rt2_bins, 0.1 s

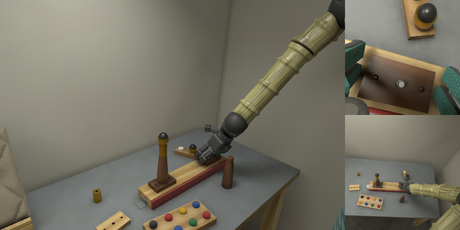R 694 -373 59, 52 -3 -85, -5 -100 1, 104. Camera 187 347 581, 66 -65 -36, -69 -72 3

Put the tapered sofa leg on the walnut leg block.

0 128 128 130 128 128 128 19
